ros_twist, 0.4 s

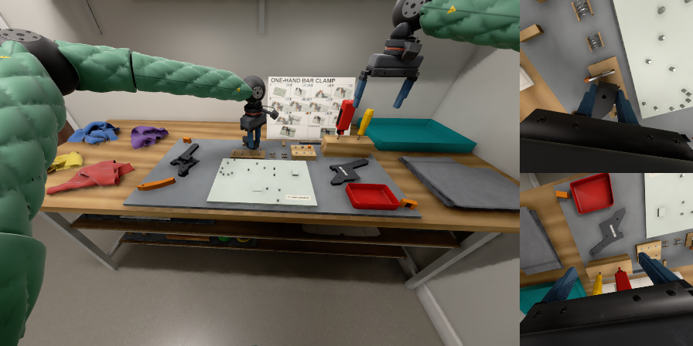R 700 -318 270, 0 0 -100, 0 100 0, 110. L 797 62 72, 1 0 -100, -84 55 -1, 34. Base. Head 3 38. Camera 148 2 435, 78 4 -63, 5 -100 0

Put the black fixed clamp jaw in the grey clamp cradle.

right_twist: {linear: {x: 0.000, y: -0.001, z: 0.000}, angular: {x: 0.00, y: 0.00, z: 0.00}}
right_gripper: {position: 0.110}
left_twist: {linear: {x: -0.205, y: 0.133, z: 0.012}, angular: {x: 0.00, y: -0.01, z: -1.39}}
left_gripper: {position: 0.022}
cmd_vel: {linear: {x: 0.000, y: 0.000}, angular: {z: -0.002}}
head: {pan: 0.00, tilt: 0.00}
